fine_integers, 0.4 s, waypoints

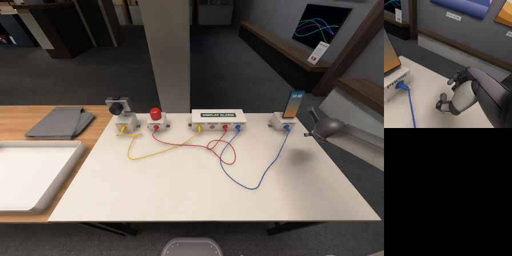R 516 -535 123, 51 -2 -86, -3 -100 0, 14, tips 14 21 91, 14 58 92, 5 37 62, -8 33 55. Base. Head 0 46. Camera 131 -3 569, 69 0 -72, 0 -100 0
51570,-53462,12262,30210,-525,8321,1410,1380,2060,9071,1411,5793,9156,522,3667,6237,-831,3339,5519,0,0,0,7,8026

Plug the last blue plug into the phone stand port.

done
